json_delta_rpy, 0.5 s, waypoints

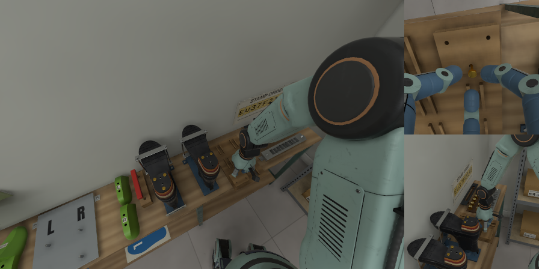R 361 96 851, 0 0 -100, 5 100 0, 24, tips 0 -20 146, 17 10 147, -17 10 147. Base. Camera 46 221 1519, 59 9 -80, 14 -99 0

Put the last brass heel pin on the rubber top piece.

{"arm": {"position": {"x": 3.4, "y": 4.5, "z": -14.0}, "rotation": {"roll": -3.7, "pitch": 1.3, "yaw": 0.0}, "grip": 0.09, "thumb": {"thumb_x": 0.0, "thumb_y": 5.0, "thumb_z": -2.0}, "index": {"index_x": -7.0, "index_y": -4.0, "index_z": -4.0}, "middle": {"middle_x": 8.0, "middle_y": -4.0, "middle_z": -4.0}}, "base": {"forward": 0.4, "left": 0.1, "turn_left": 0.0}}
